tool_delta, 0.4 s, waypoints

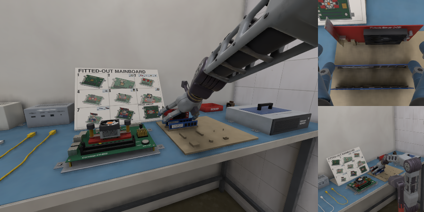R 87 162 531, -23 69 69, 95 0 33, 126, tips 19 -82 142, 18 82 142, -18 73 145, -18 -73 145. Base. Head -19 12. Camera 214, 0 22 98, 100 0 0

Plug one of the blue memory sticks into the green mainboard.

R500500500t500500501i500499501m500485504r500520505 B500500500 E500500
